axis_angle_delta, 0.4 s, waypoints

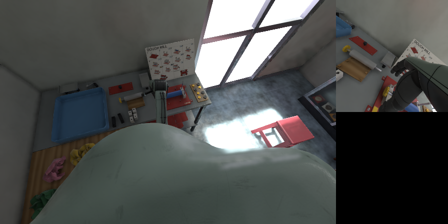R 638 -117 969, 0 0 -100, 100 -6 0, 101, tips 19 -4 149, 31 116 150, 8 117 150, -13 49 80. Base. Camera 89 -21 1751, 43 -16 -89, -34 -94 0

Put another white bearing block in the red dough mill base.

position: -2.3 13.7 -5.1; rotation: 0.09 -0.10 0.99 0.5; thumb: 0.0 0.0 0.0; index: 0.0 0.0 0.0; middle: 0.0 0.0 0.0; ring: 0.0 -0.1 -0.1
base: 0.0 0.0 0.0
